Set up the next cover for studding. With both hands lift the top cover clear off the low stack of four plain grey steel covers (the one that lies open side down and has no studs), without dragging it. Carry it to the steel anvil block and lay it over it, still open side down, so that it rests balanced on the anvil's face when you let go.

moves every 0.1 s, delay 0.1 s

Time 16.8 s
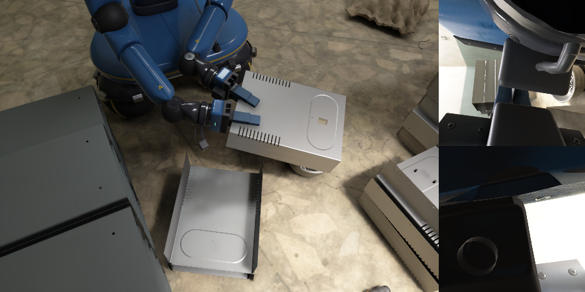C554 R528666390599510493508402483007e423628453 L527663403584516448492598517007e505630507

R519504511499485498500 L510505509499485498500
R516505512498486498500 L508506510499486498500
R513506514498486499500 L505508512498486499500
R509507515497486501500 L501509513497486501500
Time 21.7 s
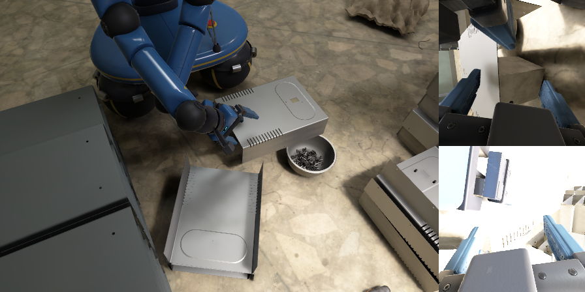C554 R518684399562568538559427535094e434621437 L510699411583556501444583499093e486613465

R491475495 L492492497
R496468498 L497479498500501501500
R497463499500500500500 L499472501
R498461498 L499470501
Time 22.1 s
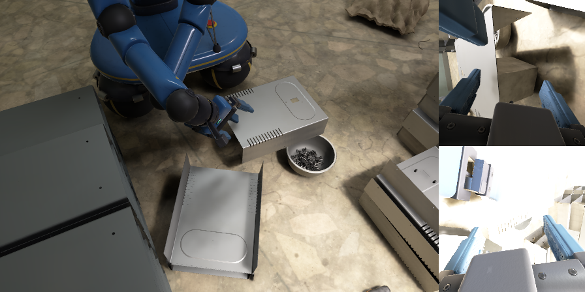C554 R514672397561570538560429537094e431622439 L506695410580560500440580500093e487617471

R498465498 L499474500
R499473499 L500480500
R499485500 L500488500
hold
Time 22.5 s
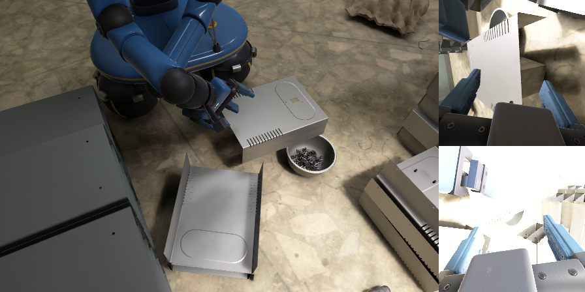C554 R513658396561570537560429537094e431622439 L505684410580560499440580501093e490622478

R500500500
hold
hold
hold
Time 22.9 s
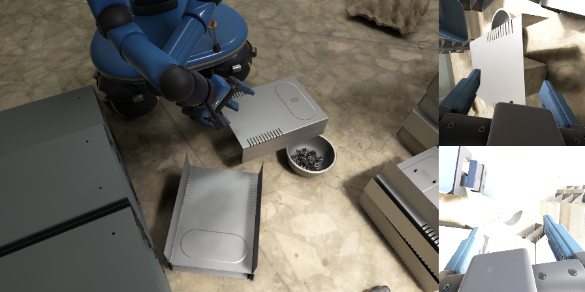C554 R513656396561570537560428536094e431622439 L505683410580559499441580500093e490622478

hold
hold
hold
hold
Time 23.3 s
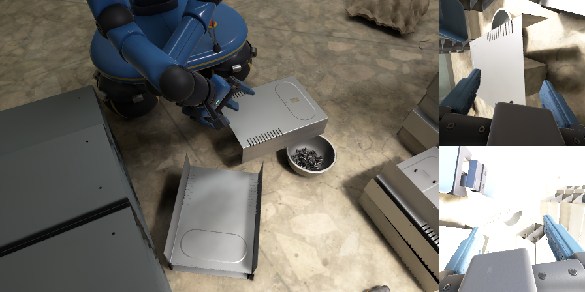C554 R513656396561570538560428536094e431622439 L505683410580559499441580500093e490622478

hold
hold
hold
hold
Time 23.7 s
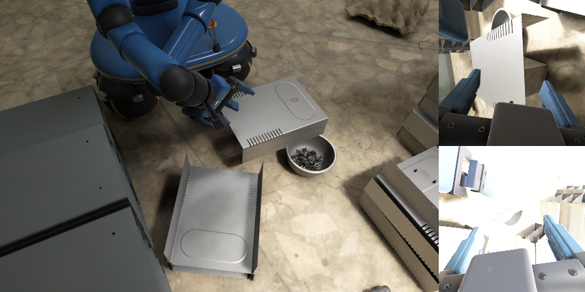C554 R513656396561570538560428536094e431622439 L506683410580559499441580500093e490622478

done
